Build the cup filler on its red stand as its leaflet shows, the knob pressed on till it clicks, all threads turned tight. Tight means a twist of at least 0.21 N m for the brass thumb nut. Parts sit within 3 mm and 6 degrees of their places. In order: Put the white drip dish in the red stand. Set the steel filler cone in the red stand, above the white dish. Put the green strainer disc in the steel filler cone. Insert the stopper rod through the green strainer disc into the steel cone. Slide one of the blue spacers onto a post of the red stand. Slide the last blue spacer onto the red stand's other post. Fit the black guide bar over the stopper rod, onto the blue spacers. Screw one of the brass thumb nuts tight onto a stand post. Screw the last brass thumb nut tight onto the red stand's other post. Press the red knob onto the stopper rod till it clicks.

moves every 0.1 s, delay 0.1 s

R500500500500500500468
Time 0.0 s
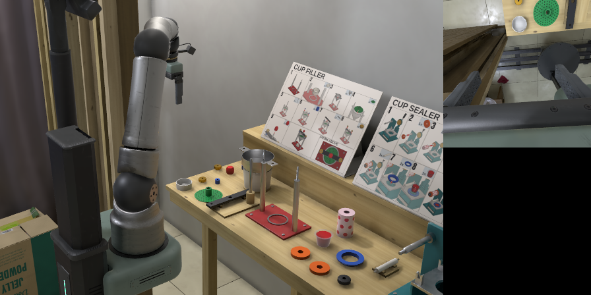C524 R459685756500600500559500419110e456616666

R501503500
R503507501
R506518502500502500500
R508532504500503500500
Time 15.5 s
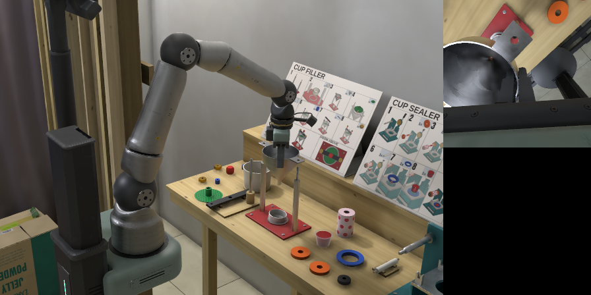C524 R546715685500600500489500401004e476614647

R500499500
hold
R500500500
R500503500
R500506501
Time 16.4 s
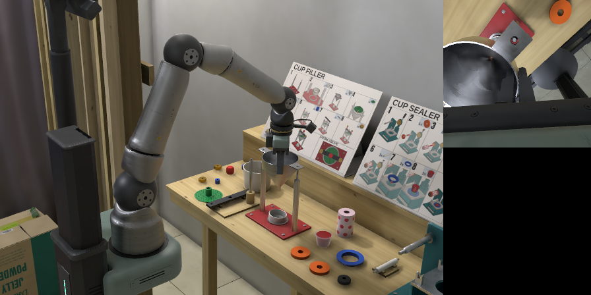C524 R546720685500600500489500401004e478615649

R500520500
R500519500
R500514500
R500508500
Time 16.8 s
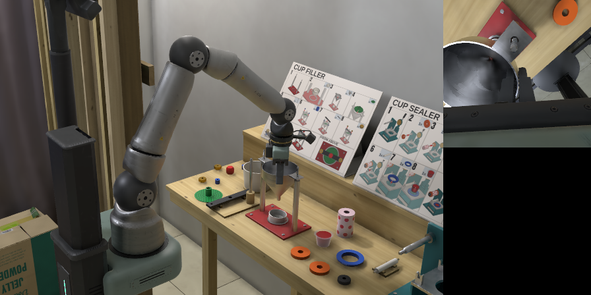C524 R546729685500600500489500401004e481617651

R500503500
R500501500
hold
hold
R500501500500500500517
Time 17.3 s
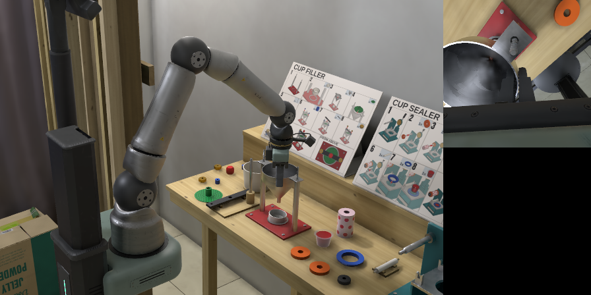C524 R546729685500600500489500401004e481617651

hold
hold
hold
hold
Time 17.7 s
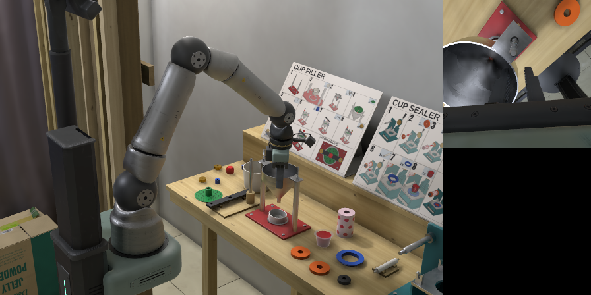C524 R546730685500600500489500401021e482617651

hold
hold
hold
R500499500
R500492500
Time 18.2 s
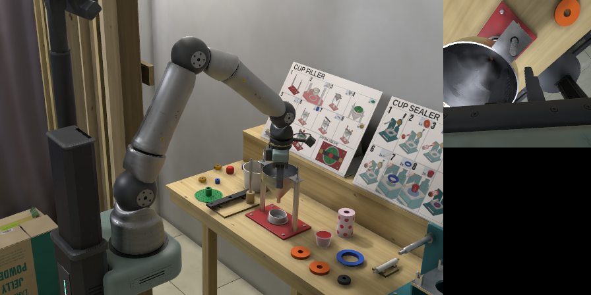C524 R546729685500600500489500401021e482617651

R499483500
R498473501
R497467504500499500500
R491474510500498500500
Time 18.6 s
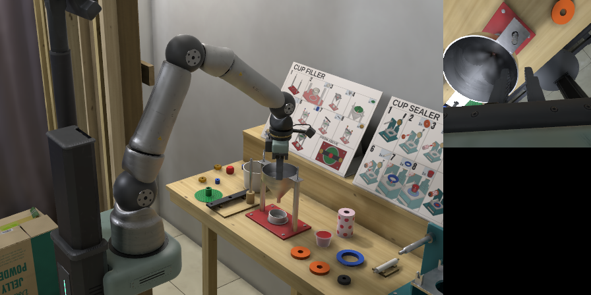C524 R546718686500600500490500401021e477615648

R483488517500497501520
R475502526500495500500
R469512532500494500500
R467518534500493500500
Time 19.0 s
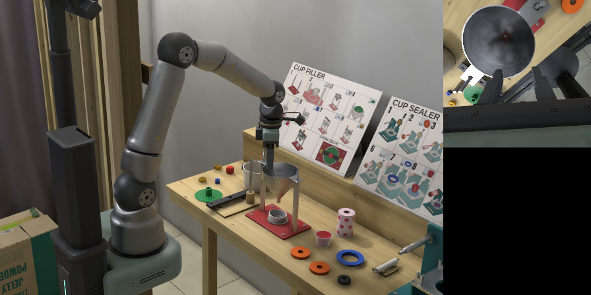C524 R535718697500600500497500400041e472614650

R468521534500492500500
R467522534500492500500
R468523534500492500500
R468523533500491500500
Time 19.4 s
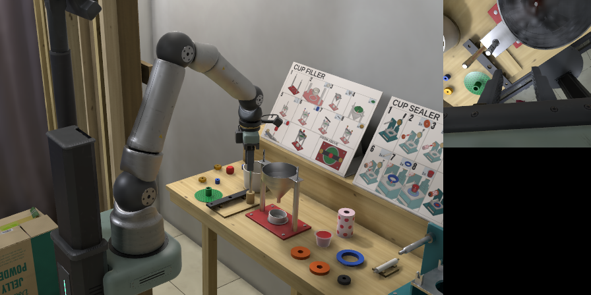C524 R521728713500600500509500400041e472616658

R468523533500491500500
R467523533500492500500e503510521
R468523533501492500500
R469523533501492500500
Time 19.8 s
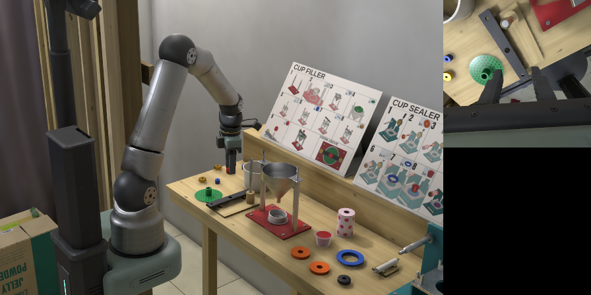C524 R507738727500600500522500403041e473620667

R468524533500493500500
R470526531500494500500
R474527527501495500500
R483523517501497500500
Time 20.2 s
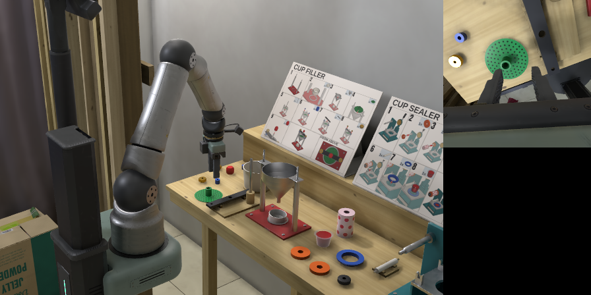C524 R494750741500600500532500405041e472628680

R492517508500498500500
R498509502
R500503501
hold
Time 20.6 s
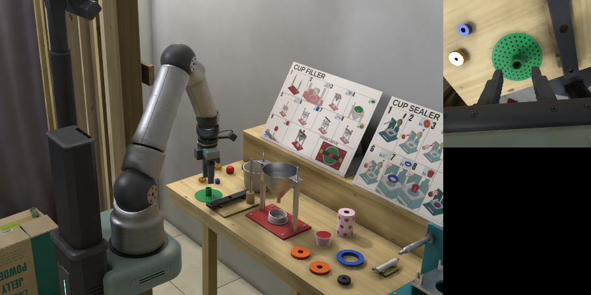C524 R492755744500600500533500406041e472631684

hold
R500509499
R500519499
R500524500
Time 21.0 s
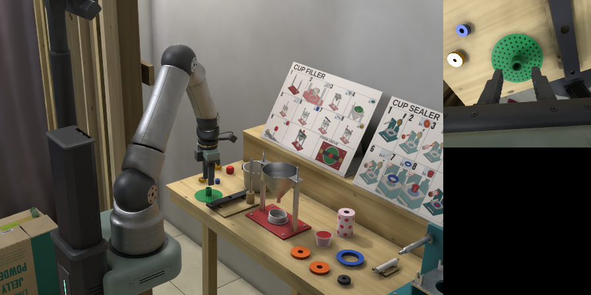C524 R492759743500600500533500406041e473633686

R500523500
R500518500
R500512500
R500506500
